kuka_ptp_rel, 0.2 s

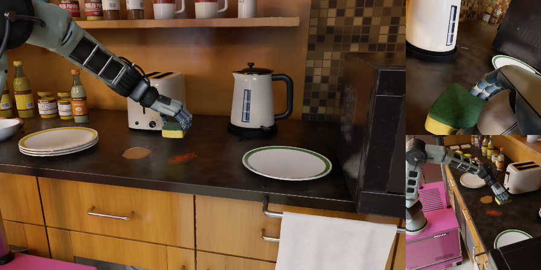R joints -46 17 37 105 -72 48 125, 508 550 75, 9 41 -91, 98 10 14, 51, tips 14 7 105, 18 70 106, 3 70 106, -11 68 102, -23 68 91. Camera 831 -382 353, -24 92 -30, 97 25 -1

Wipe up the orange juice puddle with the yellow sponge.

PTP_REL {A1 -0.15, A2 -4.92, A3 1.23, A4 5.77, A5 0.99, A6 -2.41, A7 1.24}
GRIP(36.5)
SET_thumb({thumb_x -0.2, thumb_y -2.4, thumb_z -0.1})
SET_index({index_x 0.0, index_y 1.0, index_z -0.1})
SET_ring({ring_x -0.2, ring_y -1.1, ring_z 0.2})
